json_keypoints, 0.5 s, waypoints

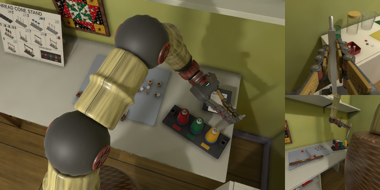R 287 -531 1138, -74 -57 -36, -60 80 -1, 13. Base. Camera -16 -197 1931, 49 -2 -87, -13 -99 -4
{"arm": {"points": [376.2, -463.1, 1181.2, 297.3, -544.6, 1138.5, 277.2, -518.1, 1138.1]}, "base": [0.0, 0.0, 0.000]}

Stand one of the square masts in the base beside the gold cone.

{"arm": {"points": [365.3, -462.5, 1070.5, 289.1, -553.9, 1052.1, 274.3, -539.2, 1052.0]}, "base": [0.0, 0.1, 0.000]}
